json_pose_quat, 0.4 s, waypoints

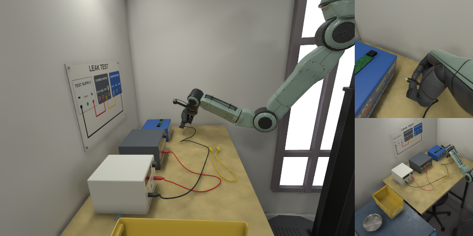R 700 -243 41, 32 0 -95, 0 -100 0, 1, tips 23 38 129, 25 62 132, 8 54 75, -13 52 68. Camera 567 820 457, 14 -94 -32, -99 -13 -5
{"arm": {"position": [0.700, -0.243, 0.041], "rotation": [0.002, -0.987, 0.002, -0.163], "gripper": 0.001, "thumb": [0.023, 0.038, 0.129], "index": [0.025, 0.062, 0.132], "middle": [0.008, 0.054, 0.075], "ring": [-0.013, 0.052, 0.068]}}

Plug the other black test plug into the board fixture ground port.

{"arm": {"position": [0.702, -0.242, 0.041], "rotation": [0.000, -0.986, 0.002, -0.165], "gripper": 0.000, "thumb": [0.022, 0.047, 0.125], "index": [0.027, 0.052, 0.125], "middle": [0.008, 0.053, 0.076], "ring": [-0.013, 0.053, 0.067]}}
